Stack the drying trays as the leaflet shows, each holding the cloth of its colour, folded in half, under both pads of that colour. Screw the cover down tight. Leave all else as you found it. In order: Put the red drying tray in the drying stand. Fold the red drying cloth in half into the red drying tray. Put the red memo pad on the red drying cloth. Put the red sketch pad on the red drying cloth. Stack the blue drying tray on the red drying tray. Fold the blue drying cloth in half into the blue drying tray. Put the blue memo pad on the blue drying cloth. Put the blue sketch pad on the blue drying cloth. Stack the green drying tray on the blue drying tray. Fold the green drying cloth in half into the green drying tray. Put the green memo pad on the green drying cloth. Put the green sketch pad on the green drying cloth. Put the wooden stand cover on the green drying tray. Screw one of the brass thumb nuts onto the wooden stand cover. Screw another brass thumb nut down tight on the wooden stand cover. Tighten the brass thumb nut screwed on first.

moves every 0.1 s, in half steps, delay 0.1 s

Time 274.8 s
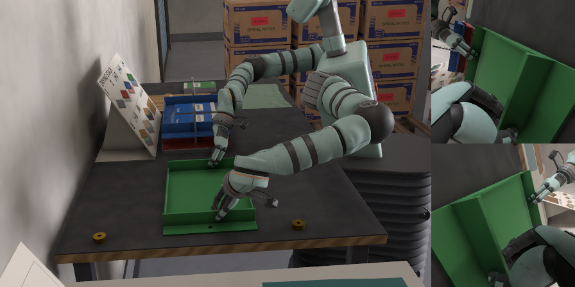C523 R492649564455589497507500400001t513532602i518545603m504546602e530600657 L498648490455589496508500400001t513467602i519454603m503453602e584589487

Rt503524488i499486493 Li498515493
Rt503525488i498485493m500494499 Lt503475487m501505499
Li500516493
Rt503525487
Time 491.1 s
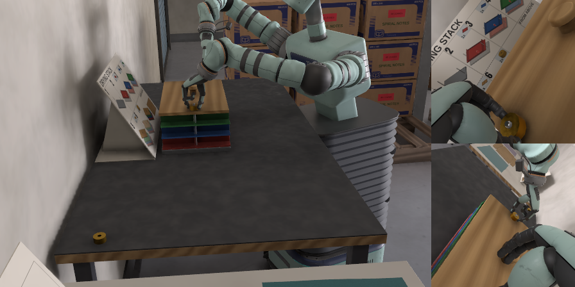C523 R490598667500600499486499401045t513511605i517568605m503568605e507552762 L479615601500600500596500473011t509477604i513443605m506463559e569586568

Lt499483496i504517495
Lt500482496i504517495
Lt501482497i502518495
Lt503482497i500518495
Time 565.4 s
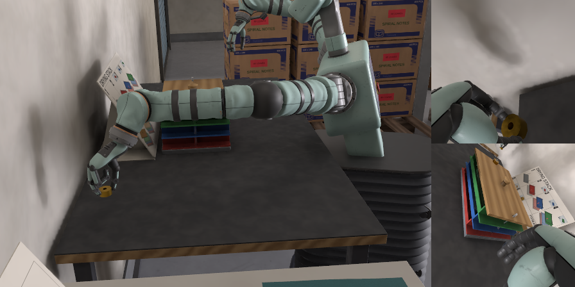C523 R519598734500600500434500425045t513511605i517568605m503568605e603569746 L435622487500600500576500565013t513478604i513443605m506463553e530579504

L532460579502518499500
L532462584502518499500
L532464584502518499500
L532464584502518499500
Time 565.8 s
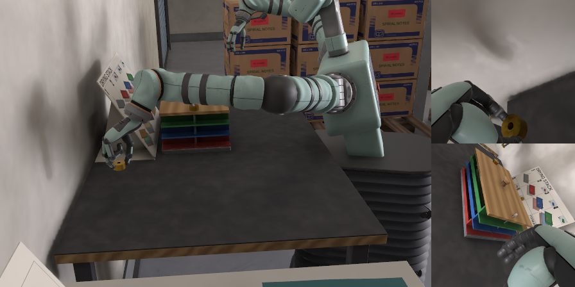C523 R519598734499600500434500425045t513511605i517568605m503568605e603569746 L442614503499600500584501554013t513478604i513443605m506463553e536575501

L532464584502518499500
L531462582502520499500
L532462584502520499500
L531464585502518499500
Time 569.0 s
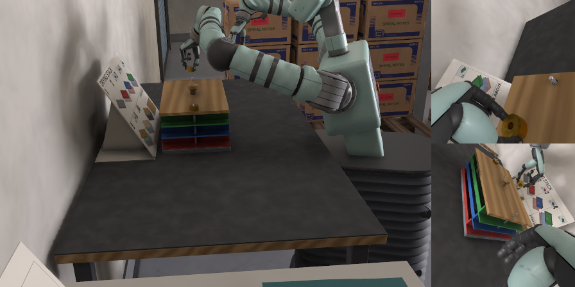C523 R519598734499600500434500425045t513511605i517568605m503568605e603569746 L474598664501600499584499445013t513478604i513443605m506463553e506570581

L502508570503514501500
L499512558504510502500
L496518545502508503500
L497520533501506502500
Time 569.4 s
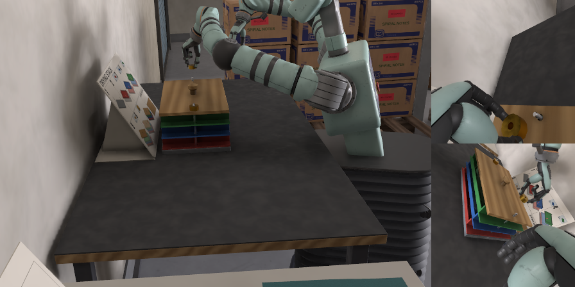C523 R519598734499600500434500425045t513511605i517568605m503568605e603569746 L474601679500600500578500437013t513478604i513443605m506463553e509574594

L499518524501504502500
L500516514
L499514506
L500508500502502499500
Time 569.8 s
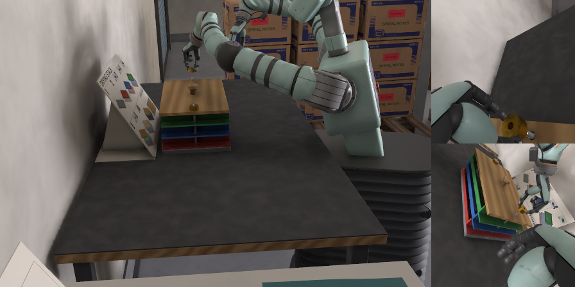C523 R519598734499600500434500425045t513511605i517568605m503568605e603569746 L473606685499600500576500435013t513478604i513443605m506463553e511577599

L503504498
hold
hold
L502496496
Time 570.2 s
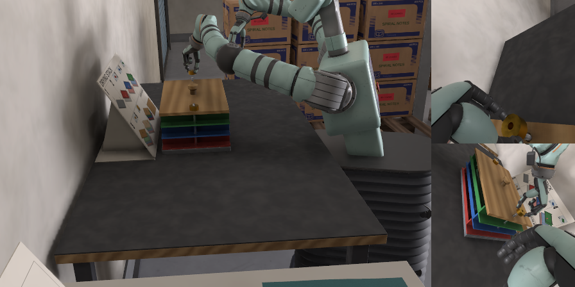C523 R519598734499600500434500425045t513511605i517568605m503568605e603569746 L473608685500600500576500435013t513478604i513443605m506463553e510577599

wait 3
L501496494
L502496492
L502496492
hold
hold
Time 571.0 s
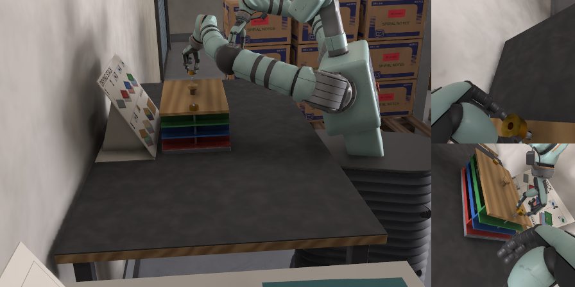C523 R519598734499600500434500425045t513511605i517568605m503568605e603569746 L473608684500600500576500435013t513478604i513443605m506463553e510578598

hold
L502498496
L504500495
L504502495
L502502496
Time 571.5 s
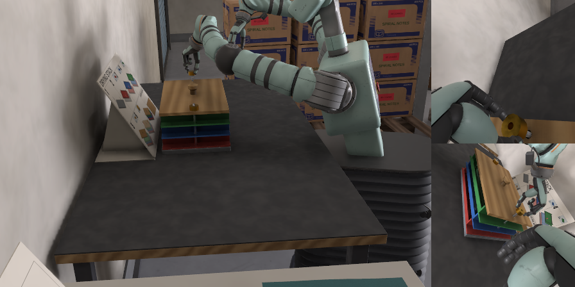C523 R519598734499600500434500425045t513511605i517568605m503568605e603569746 L473608684500600500576500435013t513478604i513443605m506463553e510578597

L502502496
L502502496
L502500496
hold
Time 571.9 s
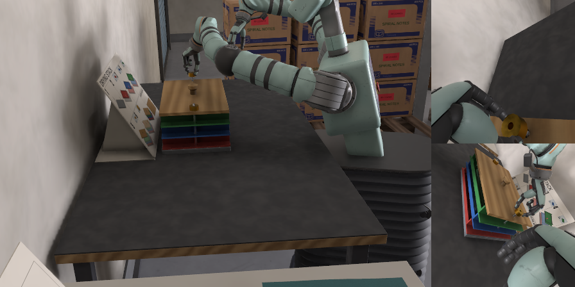C523 R519598734499600500434500425045t513511605i517568605m503568605e603569746 L473609684500600500576500435013t513478604i513443605m506463553e509578597

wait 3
L502498496
hold
L504500495
hold
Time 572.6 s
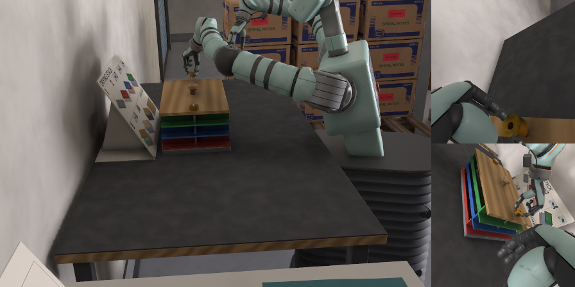C523 R519598734499600500434500425045t513511605i517568605m503568605e603569746 L473610684500600500576500435013t513478604i513443605m506463553e509579597

L502500496
hold
L503500498
L503502498
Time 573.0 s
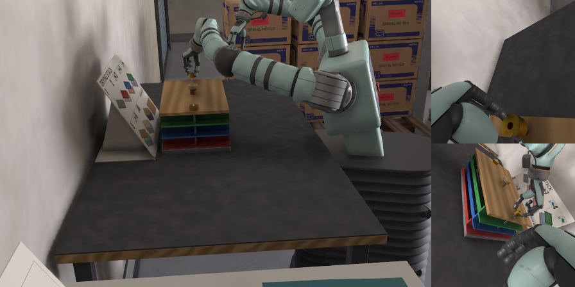C523 R519598734499600500434500425045t513511605i517568605m503568605e603569746 L473610684500600500576500435013t513478604i513443605m506463553e509579597

L502502496
hold
L502498496
L502500496
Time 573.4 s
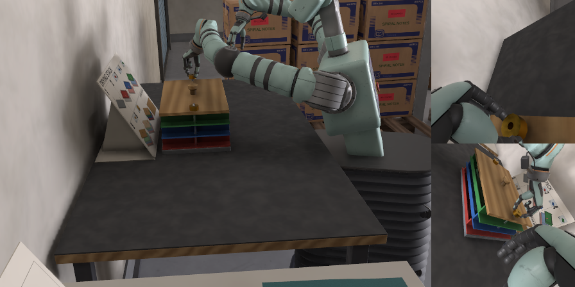C523 R519598734499600500434500425045t513511605i517568605m503568605e603569746 L473611684500600500576500435013t513478604i513443605m506463553e509579597

L502502496
L502502496
L502502496
L502500496
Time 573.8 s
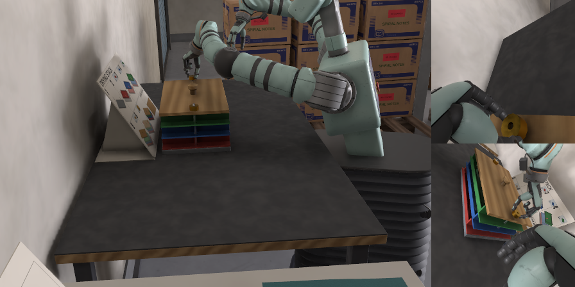C523 R519598734499600500434500425045t513511605i517568605m503568605e603569746 L473613684500600500576500435013t513478604i513443605m506463553e509580597

L502500496
L502502496
L502502496
hold
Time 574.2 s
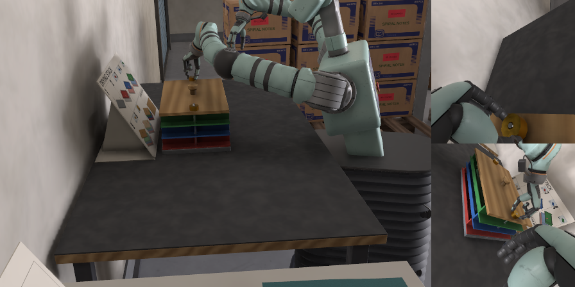C523 R519598734499600500434500425045t513511605i517568605m503568605e603569746 L473614684500600500576500435013t513478604i513443605m506463553e508581596

hold
L503498498
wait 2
L502498496t501489497i502511497m500500501
Lt500501500i500499500
Lt500505500i500495500m500500502
Lm500500502
Lt501503500i499498500m500500502
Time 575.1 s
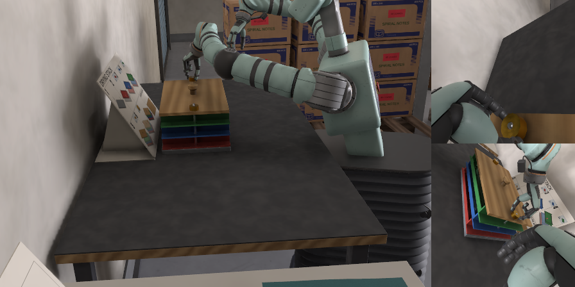C523 R519598734499600500434500425045t513511605i517568605m503568605e603569746 L473614684500600500576500435017t513481604i513440605m506463555e508581596

Lm500500502
Lt502500500
Lt501496500i500504500m500500502
Lt500490498i501510498
Lt500484497i502516497
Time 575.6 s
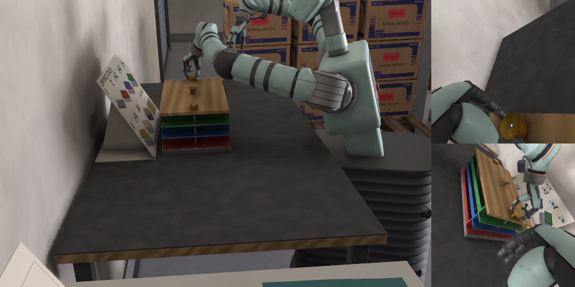C523 R519598734499600500434500425045t513511605i517568605m503568605e603569746 L473614684500600500576500435015t514480604i512442605m506463558e508581596

Lt497485497i502516497
hold
Li503515496
Lt497485496i504515495m500500501
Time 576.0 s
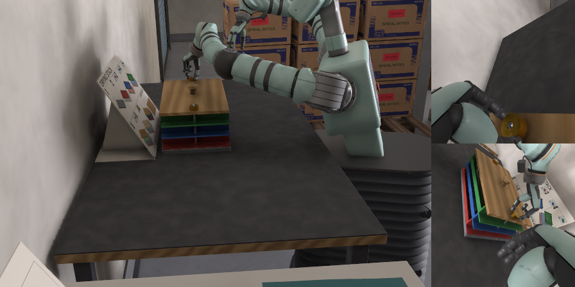C523 R519598734499600500434500425045t513511605i517568605m503568605e603569746 L473614684500600500576500435012t511478604i512443606m506463558e508581596

Li505515495
Lt498483496i505516495
Lt499483497
Lt500483497i501517495
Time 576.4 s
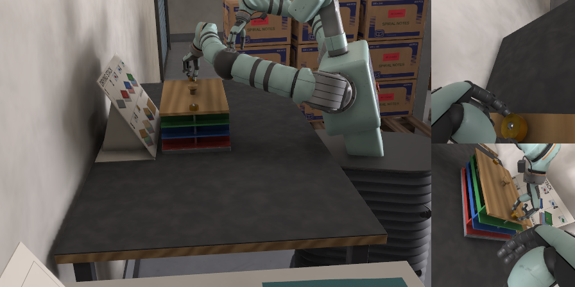C523 R519598734499600500434500425045t513511605i517568605m503568605e603569746 L473614684500600500576500435009t504475604i521444606m506463559e508581596

Lt502484497i499517495
Lt496499500i503505499
Lt496502501i504502500
Lt495504501i503500500
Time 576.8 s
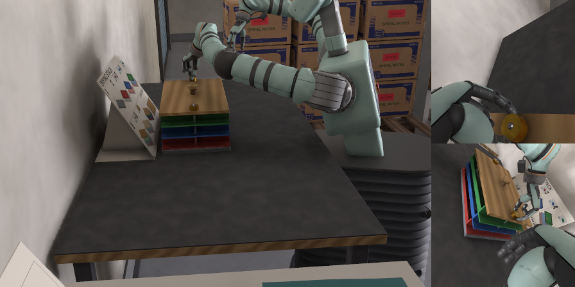C523 R519598734499600500434500425045t513511605i517568605m503568605e603569746 L473614684500600500576500435005t498472604i527446606m506463559e508581596

Lt499505500i501499499
Lt505507500i494495500
Lt513508500i488494500
Lt516507500i485495500
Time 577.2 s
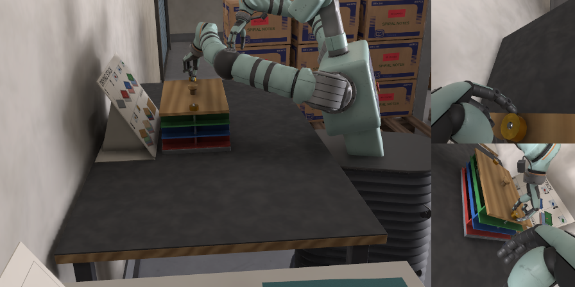C523 R519598734499600500434500425045t513511605i517568605m503568605e603569746 L473614684500600500576500435014t502479604i523441606m506463559e508581596

Lt512502499i489499499
Lt506494499i495507499
Lt502487497i500514497
Lt501484497i502516497
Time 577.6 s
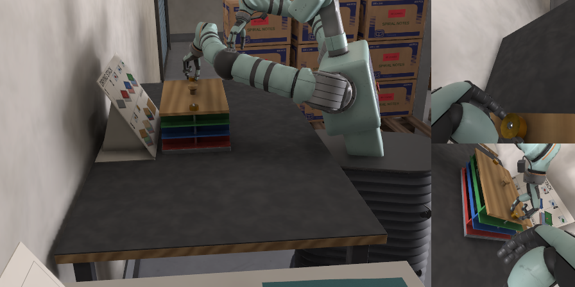C523 R519598734499600500434500425045t513511605i517568605m503568605e603569746 L473614684500600500576500435014t513479604i512443605m506463559e508581596

Lt498486496
Lt497486496i503514496
Lt497486496i504515495
Lt497485496i504515495
Lt498484497i504515496
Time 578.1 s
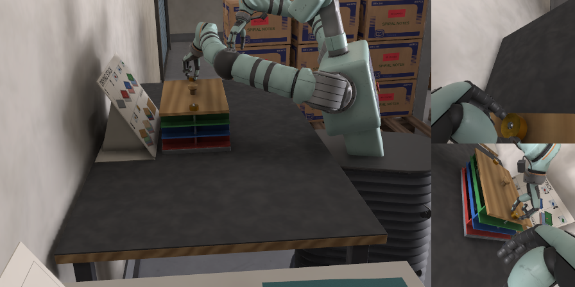C523 R519598734499600500434500425045t513511605i517568605m503568605e603569746 L473614684500600500576500435012t509477603i515444605m506463559e508581596

Lt499483497i503516496
Lt500483497i502516495
Lt502484497i501517495
Li499518495
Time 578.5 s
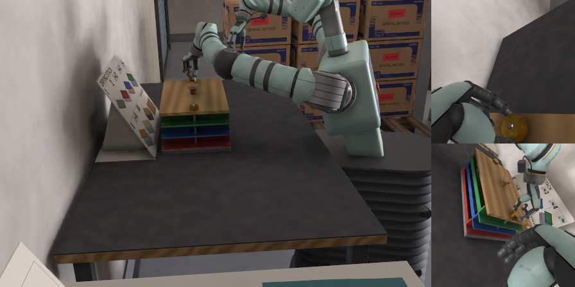C523 R519598734499600500434500425045t513511605i517568605m503568605e603569746 L473614684500600500576500435006t502472603i522444606m506463559e508581596

Lt496501501i503503500
Lt495505501i503500500
Lt497507501i502499500
L504498495t502508500i497496499
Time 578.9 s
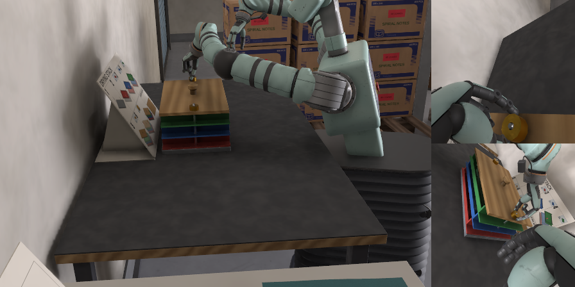C523 R519598734499600500434500425045t513511605i517568605m503568605e603569746 L473614684500600500576500435005t497472604i528446606m506463559e508581596

Lt510509500i490494499
Lt515508500i485494500
Lt514504500i487497500
Lt508497499i493504499
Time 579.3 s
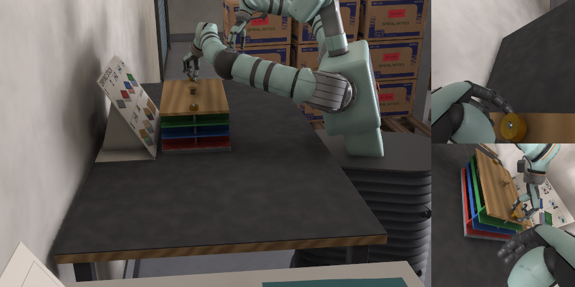C523 R519598734499600500434500425045t513511605i517568605m503568605e603569746 L473614684500600500576500435018t508481604i517439606m506463559e508581596

Lt504489498i499511498
Lt502484497i502516497
Lt498486497i502515497
Lt497486496i502515496
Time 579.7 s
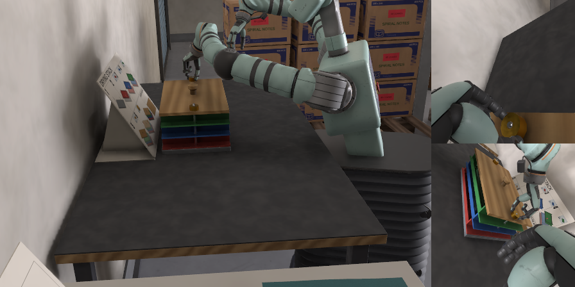C523 R519598734499600500434500425045t513511605i517568605m503568605e603569746 L473614684500600500576500435013t513478604i513443605m506463559e508581596

Lt497486496i503515496
Lt498486496i504515495
Lt499485496i505515495
Lt499484497i504516495
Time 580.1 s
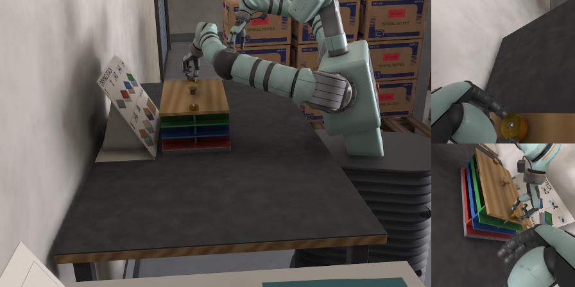C523 R519598734499600500434500425045t513511605i517568605m503568605e603569746 L473614684500600500576500435010t507476603i516444605m506463559e508581596

Li503516496
Lt501484498i500517496
Li498517495
Lt497501501i503504499
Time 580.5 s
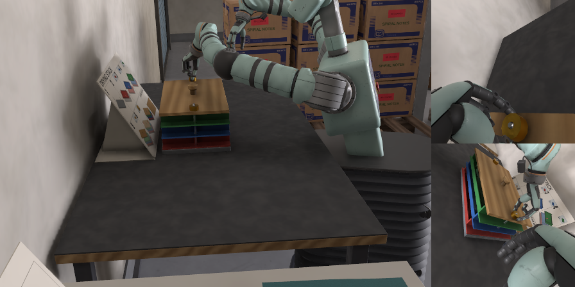C523 R519598734499600500434500425045t513511605i517568605m503568605e603569746 L473614684500600500576500435003t501470603i524445606m506463559e508581596

Lt496504500i505502499
Lt495505500i504501499
Lt500506500i500498499
Lt507508501i493495500
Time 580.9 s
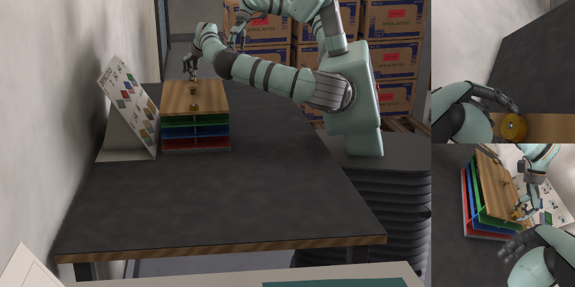C523 R519598734499600500434500425045t513511605i517568605m503568605e603569746 L473614684500600500576500435008t496474603i529445605m506463559e508581596

Lt514508500i487493500
Lt515506500i485495500
Lt510501500i490501500
Lt505493499i496509499
